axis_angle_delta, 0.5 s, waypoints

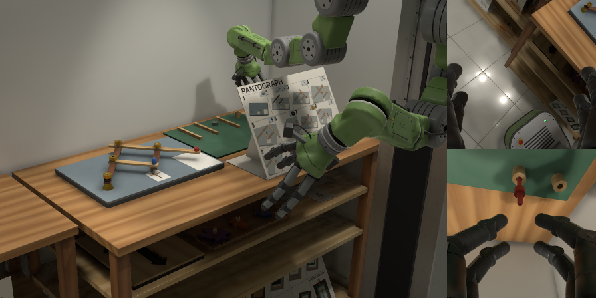R -9 -785 130, -39 -21 -90, 45 -89 2, 29, tips 19 -23 147, 18 23 147, -18 22 147, -18 -22 147. L 524 192 264, 41 -55 -73, -52 -80 31, 126, tips 18 74 147, 18 -74 147, -18 -74 147, -18 74 147. Base. Camera 1173 1157 809, -44 -81 -38, -88 47 2

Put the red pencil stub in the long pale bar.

right position: -0.6 0.2 -0.6; rotation: 0.34 -0.79 -0.51 24.5; gripper: 3.0; thumb: 0.0 0.0 0.0; index: 0.0 0.0 0.0; middle: 0.0 0.0 0.0; ring: 0.0 0.0 0.0
left position: 0.0 0.0 0.0; rotation: 0.24 -0.97 0.09 0.1
base: 0.0 0.0 0.0
